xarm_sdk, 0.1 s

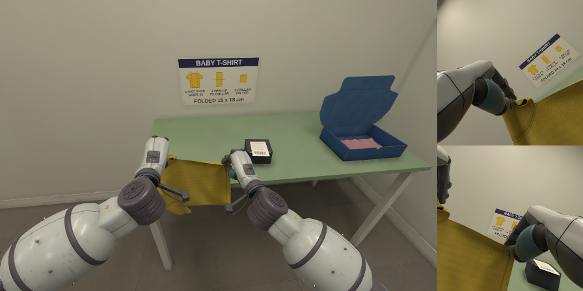R 775 -85 917, 76 31 -57, 62 -6 79, 0, tips 19 50 153, 29 64 155, 6 63 154. L 778 143 979, 78 14 -61, -62 7 -78, 0, tips 21 -53 153, 30 -66 155, 5 -61 155. Base. Head -5 35. Camera 232 -8 1382, 82 -7 -57, -9 -100 0
right.set_servo_cartesian([774.6, -85.1, 917.2, 126.0, -13.8, 102.3])
right.set_gripper_position(0)
right.move_thumb(18.8, 49.8, 153.0)
right.move_index(28.9, 63.5, 155.1)
right.move_middle(5.7, 63.4, 154.3)
left.set_servo_cartesian([777.7, 143.4, 978.5, -127.9, 8.0, -86.0])
left.set_gripper_position(0)
left.move_thumb(20.6, -52.6, 152.8)
left.move_index(30.3, -66.0, 155.3)
left.move_middle(4.8, -60.8, 154.9)
base.move(0.0, 0.0, 0.0)
head.move(-5.0, 34.9)

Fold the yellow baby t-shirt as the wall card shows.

right.set_servo_cartesian([795.1, -86.8, 912.5, 127.9, -14.3, 101.3])
right.move_thumb(24.7, 80.6, 139.1)
right.move_index(28.7, 40.3, 144.4)
right.move_middle(6.6, 53.6, 148.9)
left.set_servo_cartesian([805.1, 140.1, 974.4, -129.9, 8.0, -86.8])
left.set_gripper_position(1)
left.move_thumb(25.7, -82.8, 139.1)
left.move_index(28.9, -44.3, 145.0)
left.move_middle(6.7, -50.6, 149.3)
base.move(0.2, 0.0, 0.0)
